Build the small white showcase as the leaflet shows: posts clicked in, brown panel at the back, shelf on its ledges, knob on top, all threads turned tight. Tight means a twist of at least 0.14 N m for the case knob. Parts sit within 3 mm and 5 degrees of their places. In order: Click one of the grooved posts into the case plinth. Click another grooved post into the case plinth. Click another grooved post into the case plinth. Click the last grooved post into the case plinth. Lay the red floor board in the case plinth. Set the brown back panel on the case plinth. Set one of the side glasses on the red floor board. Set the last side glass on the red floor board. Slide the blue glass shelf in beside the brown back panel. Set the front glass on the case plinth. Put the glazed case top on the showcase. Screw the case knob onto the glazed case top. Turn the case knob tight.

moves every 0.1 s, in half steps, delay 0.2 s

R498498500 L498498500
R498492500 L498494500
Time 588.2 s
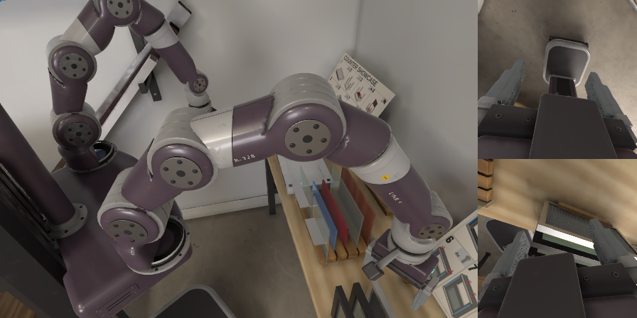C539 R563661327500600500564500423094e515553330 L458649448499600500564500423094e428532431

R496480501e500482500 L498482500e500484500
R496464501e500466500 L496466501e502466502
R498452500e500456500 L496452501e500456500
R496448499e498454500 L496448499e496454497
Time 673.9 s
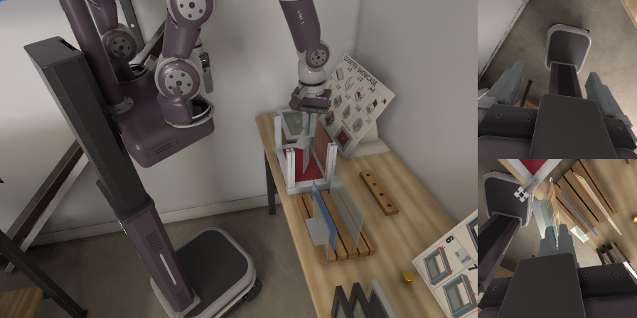C539 R538629426500600499587499451008e506510422 L450627512499600500564500423094e428505502

R504490521500536500500
R504490523500536500500
R504492523502534500500
R504492521502534498500
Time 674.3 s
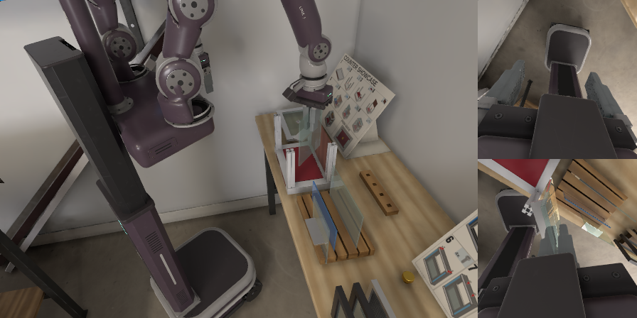C539 R539627431500600499571499429008e506509425 L450627512499600500564500423094e428505502

R504494521500534498500
R504494521500534500500
R502494521500534500500
R502496521500534500500
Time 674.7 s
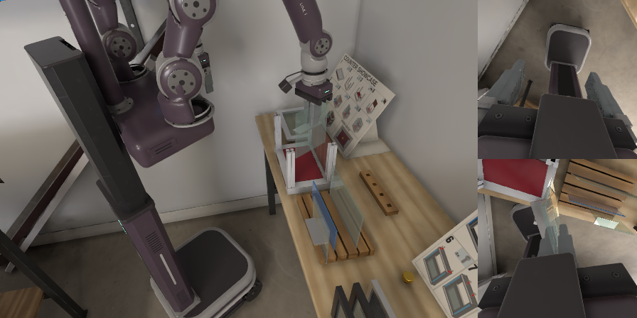C539 R541626436500600499549499413008e506510428 L450627512499600500564500423094e428505502

R504498521500534500500
R504498521500534500500
R504498521500534500500
R501510514500524498500
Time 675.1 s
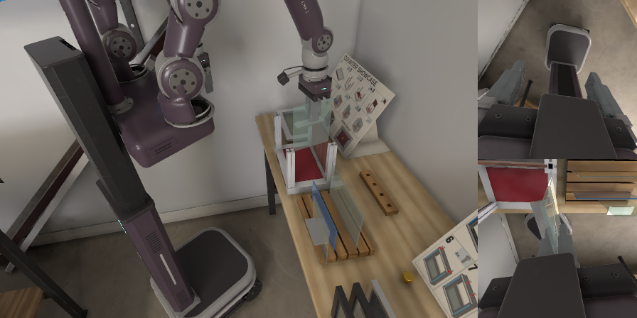C539 R542626441499600499524499403008e506511430 L450627512499600500564500423094e428505502

R500518508502512498500
R500512502
R498502500500500500500
hold
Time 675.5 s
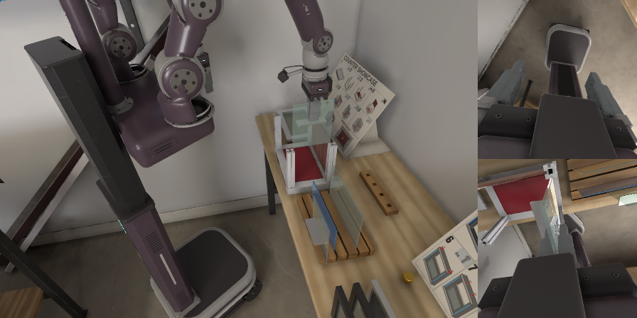C539 R543629444500600500509500400008e508513432 L450627512499600500564500423094e428505502

hold
R496496499
R496500497
R496502497
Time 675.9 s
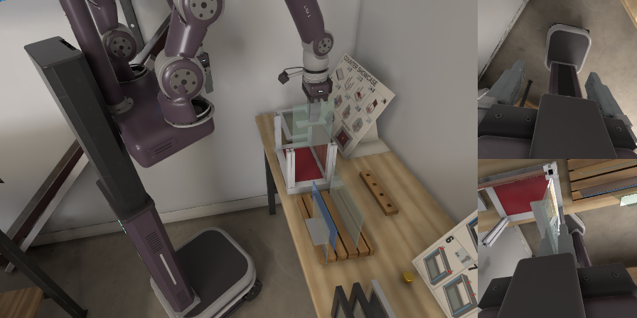C539 R543630444500600500509500400008e508513432 L450627512499600500564500423094e428505502

R498504500
R498506500
R496508499
R496506499
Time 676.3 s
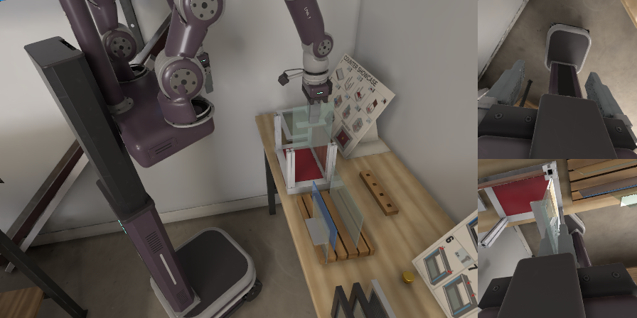C539 R543631443499600500509500400008e509514432 L450627512499600500564500423094e428505502

R498504500
R498502500
hold
hold
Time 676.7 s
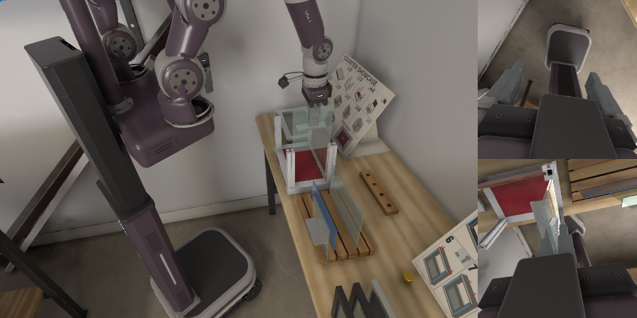C539 R543633443499600500509500400008e510516433 L450627512499600500564500423094e428505502

hold
R498508500
R498522500
R498542500
R498558500
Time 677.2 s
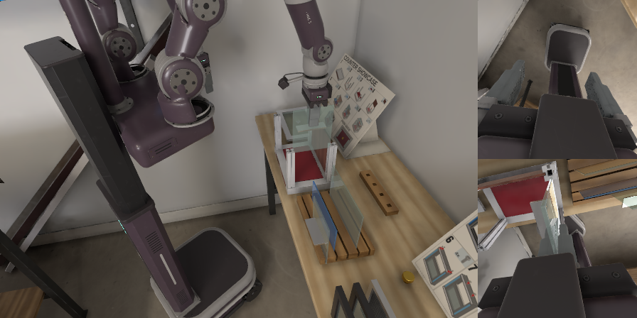C539 R543636443499600500509500400008e512518433 L450627512499600500564500423094e428505502

R496564499
R496564499
R496566499
R496566499
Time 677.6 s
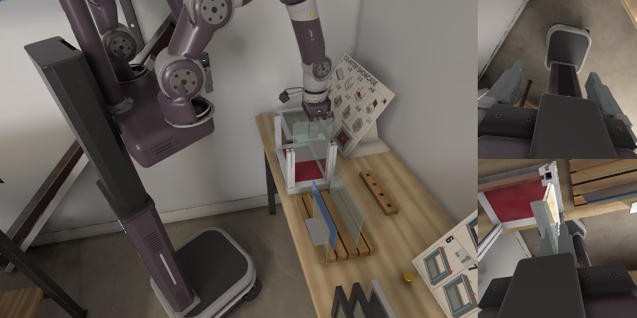C539 R543649443499600500509500400008e519528435 L451627512499600500564500423094e428505502

R496564499
R498560500
R498546500
R498532500
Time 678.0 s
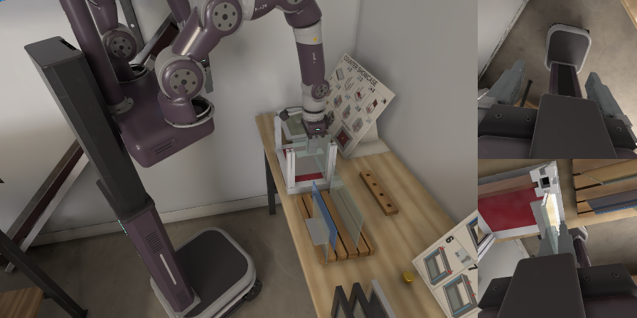C539 R543664443499600500509500400008e525541437 L450627512499600500564500423094e428505502

R498518500
R496512499
hold
hold
